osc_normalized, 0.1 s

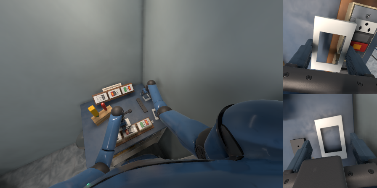R 711 -251 60, 34 8 -94, 22 -97 0, 86. L 430 41 85, 1 -1 -100, -98 -19 0, 70. Base. Camera 104 -22 850, 60 -18 -78, -28 -96 0

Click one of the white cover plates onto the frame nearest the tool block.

[0.000, 0.000, 0.000, 0.000, 0.000, 0.000, -0.82, -0.090, 0.103, 0.010, 0.005, 0.001, -0.007, -0.29, 0.000, 0.000, 0.000]
